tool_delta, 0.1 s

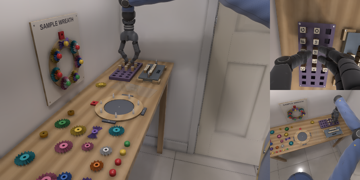R -35 410 1257, 0 100 0, 96 0 -29, 16, tips 0 -20 177, 15 19 178, -15 19 178. Base. Camera 478, 0 45 89, 100 0 0

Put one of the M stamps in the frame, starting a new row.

R500500504500500500501t500500500i500499500m500500500 B500500500
